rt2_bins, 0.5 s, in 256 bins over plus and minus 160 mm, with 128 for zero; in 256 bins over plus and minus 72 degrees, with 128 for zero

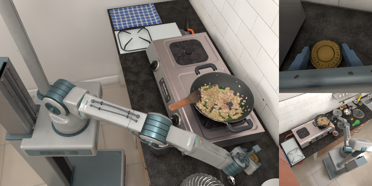R 852 -121 18, 65 39 -65, 53 -85 2, 69. Base. Camera 353 -588 1100, 0 61 -79, 100 -1 -1

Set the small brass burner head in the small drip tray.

0 119 123 161 128 128 128 106 128 128 128
